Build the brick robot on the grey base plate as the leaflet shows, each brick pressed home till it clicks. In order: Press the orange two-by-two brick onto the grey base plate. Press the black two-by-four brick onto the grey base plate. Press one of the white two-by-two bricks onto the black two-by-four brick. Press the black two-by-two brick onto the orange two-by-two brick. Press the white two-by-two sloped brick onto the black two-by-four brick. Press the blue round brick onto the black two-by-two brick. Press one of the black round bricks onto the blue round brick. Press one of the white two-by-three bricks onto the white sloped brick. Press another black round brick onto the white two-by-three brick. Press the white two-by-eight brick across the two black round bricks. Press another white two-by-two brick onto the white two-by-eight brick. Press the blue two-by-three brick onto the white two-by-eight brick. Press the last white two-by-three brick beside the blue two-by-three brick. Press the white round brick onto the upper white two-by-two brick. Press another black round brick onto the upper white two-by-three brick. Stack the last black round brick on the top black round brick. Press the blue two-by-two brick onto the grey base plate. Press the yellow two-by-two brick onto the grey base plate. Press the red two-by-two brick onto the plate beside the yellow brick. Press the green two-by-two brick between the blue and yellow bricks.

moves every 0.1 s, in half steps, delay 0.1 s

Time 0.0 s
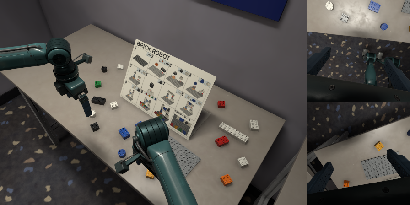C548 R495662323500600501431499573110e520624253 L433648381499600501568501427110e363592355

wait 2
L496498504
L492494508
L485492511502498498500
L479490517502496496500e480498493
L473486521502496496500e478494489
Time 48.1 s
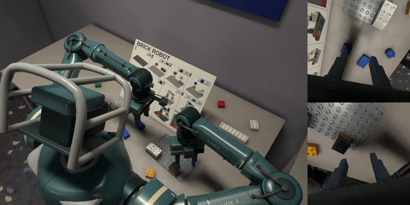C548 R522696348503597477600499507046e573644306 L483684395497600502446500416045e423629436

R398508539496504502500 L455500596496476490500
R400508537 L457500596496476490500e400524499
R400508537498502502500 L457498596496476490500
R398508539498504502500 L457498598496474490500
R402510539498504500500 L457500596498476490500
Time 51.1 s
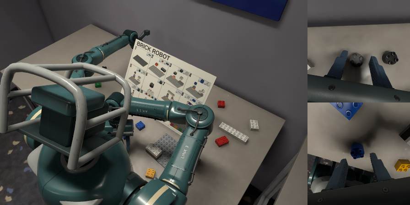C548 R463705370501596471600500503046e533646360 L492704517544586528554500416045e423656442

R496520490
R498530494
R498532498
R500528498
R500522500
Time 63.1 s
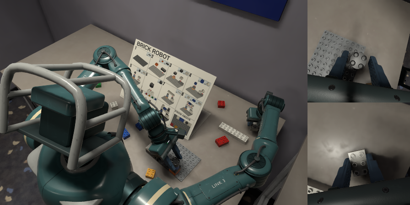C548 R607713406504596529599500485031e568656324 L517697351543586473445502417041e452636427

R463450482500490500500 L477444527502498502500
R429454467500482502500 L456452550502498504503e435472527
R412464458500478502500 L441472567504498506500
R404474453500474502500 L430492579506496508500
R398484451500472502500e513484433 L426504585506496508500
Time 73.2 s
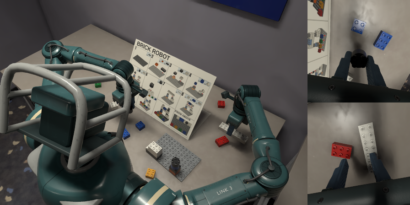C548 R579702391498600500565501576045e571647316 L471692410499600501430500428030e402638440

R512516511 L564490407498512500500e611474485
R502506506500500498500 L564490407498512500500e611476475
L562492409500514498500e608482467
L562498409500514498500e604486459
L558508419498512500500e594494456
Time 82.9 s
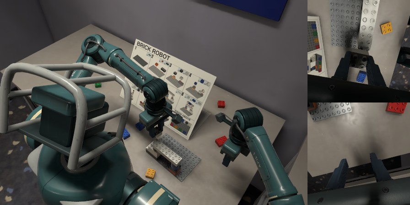C548 R561682347500600500569500573046e572644274 L500679371500600501424500435030e445624426

L566490421498488500500e571488431
L557510431498490498500e561498439
L545528444500492498500
L525536469
L511536488
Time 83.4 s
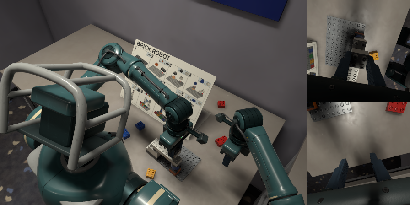C548 R561682347500600500569500573046e572644274 L515681352500600501430500429030e464622409

R500500500 L502522500
hold
hold
hold
L500506500500498500500
L502512500502496500500
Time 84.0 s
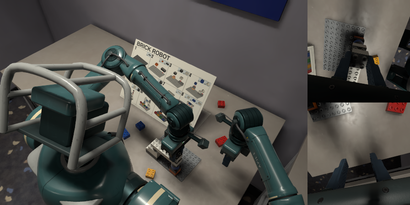C548 R561682347500600500569500573046e572644274 L516685352500600500430501428030e466624408

L502512500
L500510500
L498506502
hold
L500502500
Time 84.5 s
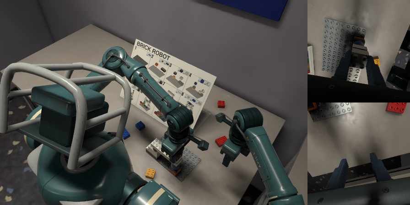C548 R561682347500600500569500573046e572644274 L516687352500600501431501427030e467625408

L500504498
L502504500
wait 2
L500506500
L500514500
L500520500
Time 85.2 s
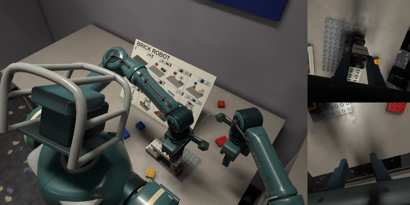C548 R561682347500600500569500573046e572644274 L516688352500600501431501427030e467625408

L498518500
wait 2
L500508500
L500502500500500500511
L500500500
hold
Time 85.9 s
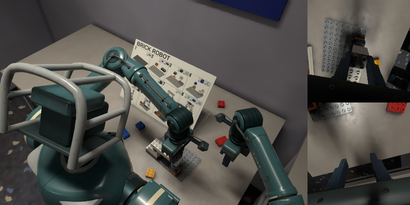C548 R561683347500600500569500573046e572644274 L516689352501600501431501427034e467626408

hold
L500496500
L500478500
L498458502e488476497
L483442513e474468509
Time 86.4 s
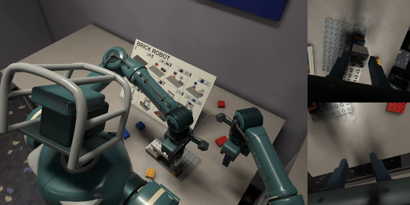C548 R561682347500600500569500573046e572644274 L516685352501600501431501427041e466623408

L465440526500500500504e461472524
L444460545e446482546
R496500502 L429482557e433492559
R477498511 L423496562e425500563
R453494520 L425504565500500502500e421508560
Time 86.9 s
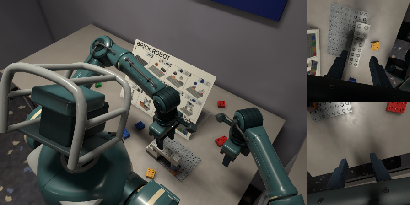C548 R561682347500600500569500573046e572644274 L505675361501600501431502427045e454619417

R430490531500502500500 L429506571e417514558
R416490538 L434506577e413520554
R408490542 L440506583e410524548
R408490542500502500500 L444506583e408526542
R408490540 L448506584e410528534
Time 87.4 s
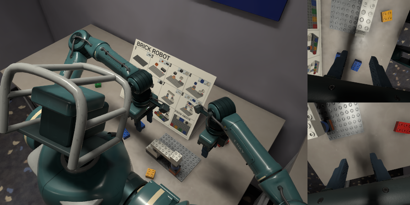C548 R539680356500600500570500572046e572636292 L484676383501600501431501427045e425624434

R408490540 L450506586500500502500e413532526
R408490542502500500500 L456504582e419530518
R408488542502502500500 L463504572e429526511
R416490536 L471504557
R424492532e463472568 L480502541
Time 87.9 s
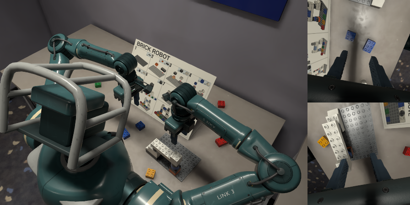C548 R516677366501600500570499571046e567629311 L473677403500600500431500427045e407631439

R441494527e468476551 L489500522
R457494518
R480498509 L502500500
hold
hold
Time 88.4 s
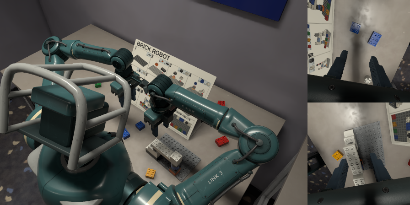C548 R502676372501600500571500571046e560624324 L470677409500600500431500427045e403633439

hold
hold
B499502499
B498507497
B498512495
B498517493
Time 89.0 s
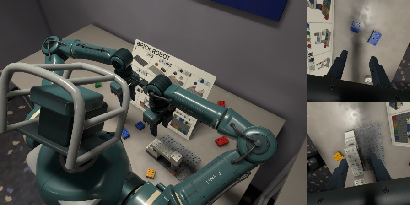C548 R501676372500600500571500570046e559624324 L469677409499600500431500428045e402633439

B497521491
B496525489
B496529488
B495532487
B495534486
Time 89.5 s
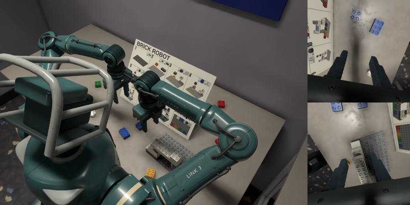C548 R491676378500600500574500568046e549624326 L461677415499600500428500430045e396633448

B495535485
B495536484
B495537484
B495536484
B495535485
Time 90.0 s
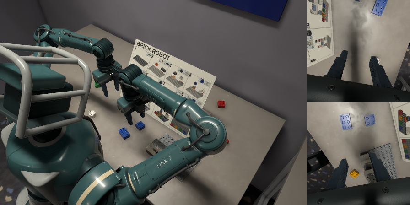C548 R478676386501600500578500563046e532624331 L450677425500600500424500435045e387633461

B495534486
B495531487
B495528488
B496525489
B497521491
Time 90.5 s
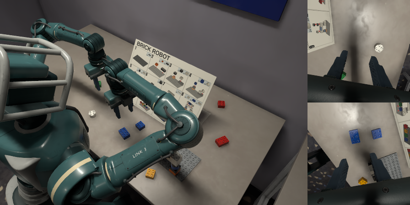C548 R466676393501600500581500559046e517624336 L441677434500600500421500439045e379633474

B498517493
B498512495
B499508496
hold
hold
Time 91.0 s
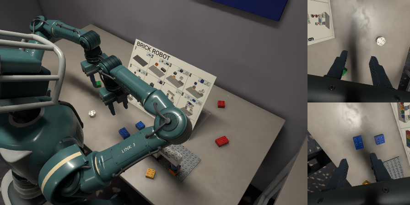C548 R462676397501600500582500557046e510624339 L437677438500600500420500441045e376633480

hold
hold
hold
R500524500 L505506518498490500500
R500552498 L512510537498480498500
R502576496 L516514547496472496500
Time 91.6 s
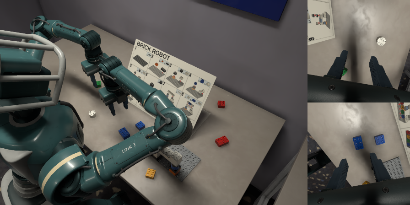C548 R462678397501600500582499557046e511625339 L438678439500600500421500438045e375634480

R502586496 L516514549496466496500
R500588496 L518514551496462496500
R500580498 L518514551496460496500
R500560498500498500500e506524508 L516516551496462496500
R500542498 L516514549498462494500
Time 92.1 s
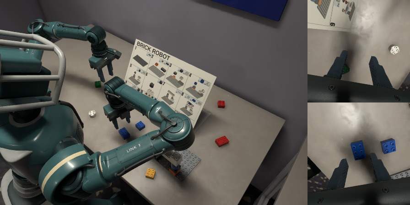C548 R462702396500600500582500557046e514636342 L443682454505600496448499415045e370639482

R500522498 L518514551498462494500
L518514551498462494500
R500500500 L518514551498462494500e492502500
L518514551500462494500
L516514551500462494500
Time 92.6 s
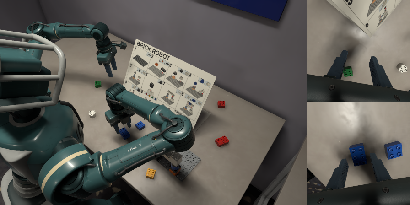C548 R462706396500600500582500558046e515638343 L447685467511599497478499402045e368641482

L516516553500462492500
L516514553500462492500
L518512551500462494500
L518514551502462494500
L518514553502462494500
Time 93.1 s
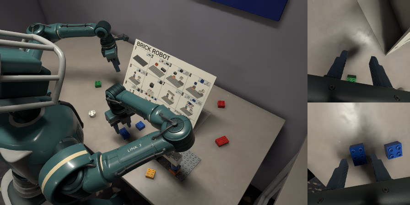C548 R462706396500600500582500558046e515638343 L451689481518598502515499401045e367643483

L516514553502462494500
L516514553504462494500
L516514553504462494500e514500501
L516514553504462494500e512494499
L514514553504462494500e516502501
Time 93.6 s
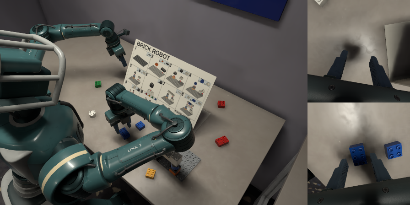C548 R462706396500600500582500558046e515638343 L456693496521597512549500413045e370644483

L514512553504462494500e520504501
L516514553504464494500
L516514553506464496500
L514514553506462496500
L512514553506462496500
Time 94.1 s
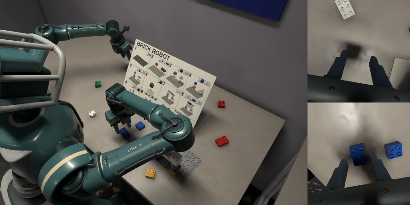C548 R462706396500600500582500558046e515637343 L461697512519595524579500439045e377645483

L511516555506462496500
L514514553506462498500
L514514553506462498500
L512514553508462498500
L512512551508464498500
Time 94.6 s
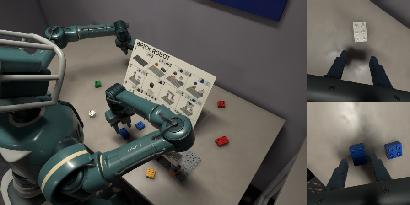C548 R462706396500600500582500558046e515637343 L464700525511593534595500468045e387647482

L512512547506468498500
L510512541504476500500
L506510532504482500500
L503504518
hold
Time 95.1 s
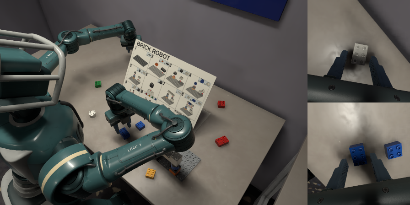C548 R462706396500600500582500558046e515637343 L467704537502592540600500495045e401651478

hold
hold
R500524498
R500544496
R500542498
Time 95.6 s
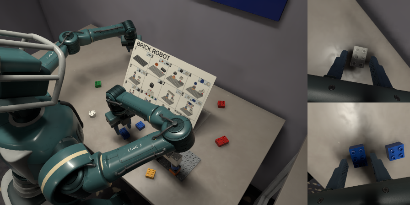C548 R462709395500600500582500558046e515639343 L467703537502591541600500495045e401651478

R500528500
R502514500
hold
R500500500
R500500500500500500475
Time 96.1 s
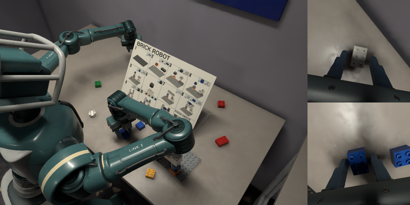C548 R463714395500600500582500558046e515642344 L467703537502591541600500495045e401651478

hold
R500500500
hold
R500496500
R500478500
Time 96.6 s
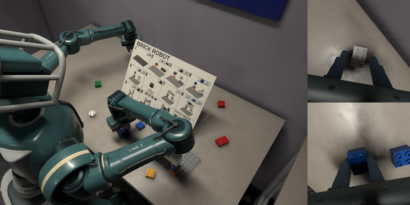C548 R463714395500600500582500558031e515642344 L467703537502591541600500495045e401651478

R502454498
R515430489500498500500
R529416477500496502500
R546418464500494502500
R558426453500492500500e506474410
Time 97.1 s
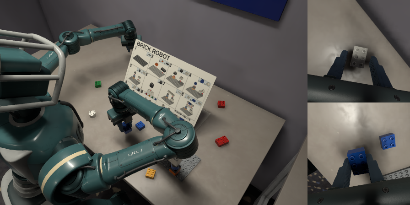C548 R467698392500600500580500560031e516636336 L467703537502591541600500495045e401651478

R567438445498490500500 Le500492498
R573446439498490500500
R579454438498492500500
R581460436500490500500
R581466436500490500500
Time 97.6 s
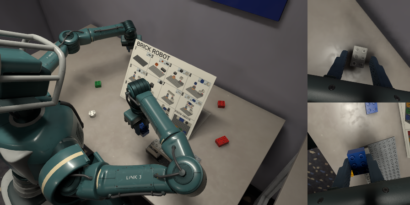C548 R487682376499600500575500566031e517634309 L467703537502591541600500495045e401650477

R581470436498492498500e484516421
R577480440498492498500e481516431
R567496447498492500500
R544514466
R521526485
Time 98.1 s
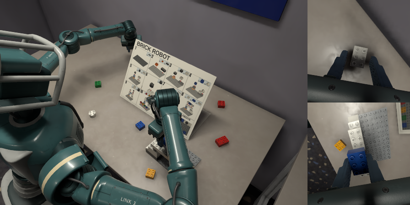C548 R507677360499600500569500572031e513640288 L467703537502591541600500495045e401650477

R506520496
hold
hold
hold
R500508500500498498500 L504508504
R502518498 L506516508
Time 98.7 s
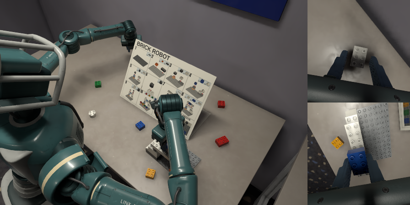C548 R508680359500600500569500572031e512643286 L467704538502591541600500495045e401650477

R502524498 L506526506
R500524500 L502532502
R500522500 L500530500
R502518500 L500520500500500500475
R502514500 L498512500
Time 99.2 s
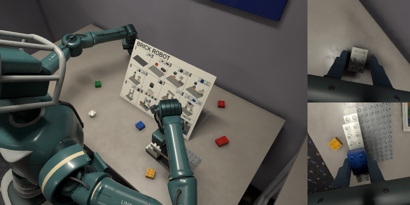C548 R509686359501600500569500573031e512645285 L468711539502591541600500495045e403654477

R500510500 L500506500
hold
R498502500
R500504500
R500504498
R502504498
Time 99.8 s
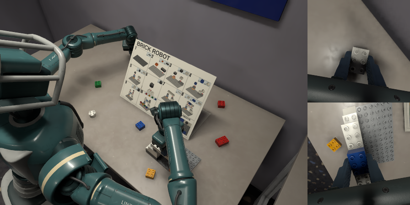C548 R509688359501600500569500573031e512645285 L468712539502591540600500495030e403655477

R502504500
hold
R500506500
R500516500
R500526500
R500526500
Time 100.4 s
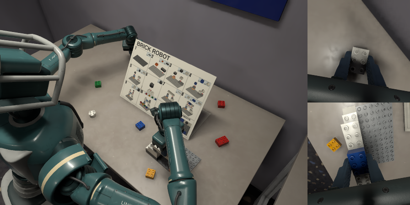C548 R509689359501600500569499573031e512646284 L468712539502591540600500495030e403655477

hold
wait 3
L504502500
hold
hold
hold
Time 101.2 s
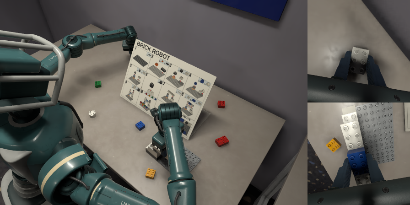C548 R509689359501600500569499573031e512646284 L468712538502591541600500495030e404655476

R500512500
R500502500500500502511
R500500500
hold
hold
R500496500 L500498500
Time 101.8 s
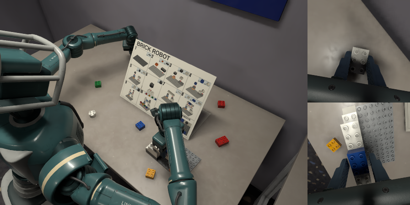C548 R509689359500600500569500573042e512646284 L468712538502591540600500495030e404655476

R500476500 L500480498
R504454500 L498458492500502500500
R522444497500510500500e498478504 L494442466500514498500
R547446490498520500504 L487438433500524498500
R565468485500528500500 L482442413500532500500e417454520
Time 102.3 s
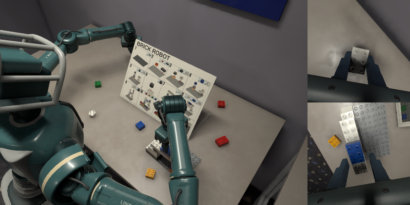C548 R512679358500600500572500569043e512643285 L467702533505591541599500488030e398650478

R579492484500534500500 L482448405498536502500e425462513
R585508480500536500500 L483456401498538502500e432470507
R583516482500536500500 L481460399498540500500
R579530482500536498500 L479460397498540500500
R573544485498534498500 L481460399498538500500
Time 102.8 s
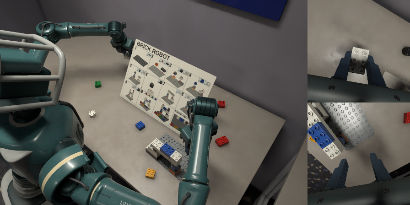C548 R534678354499600500590501543046e512644284 L462689507519591537589500455030e378641482

R559562489498528498500 L481462397498538502500
R542572492500520498500 L481462397498538502500
R522564493500510498500 L481462397500538500500e472482495
R508546496500504498500 L483462395500538500500
R502526500 L485464393498540500500
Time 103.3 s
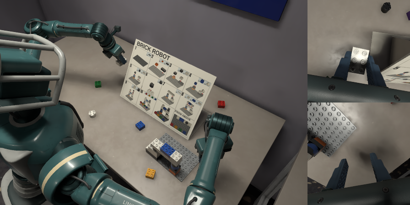C548 R546694351500600500597500524046e513648284 L456679479531591529568501426030e367637481

L491466393498540500500
L499470390498538500500
L509474390498538502500e532470492
L527482391498540502500
L545492396498540500500
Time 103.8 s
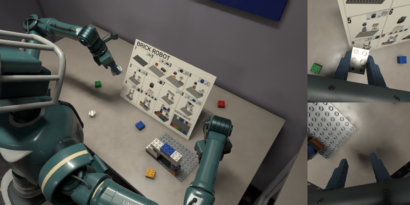C548 R546696351500600500597500524046e513649284 L456670450538591515537500407030e370631480

L555500400498538500500
L555500402500538498500e581482478
L555498398500538498500e581482474
L555498402498538498500e582490470
L555498404498538500500e582496466
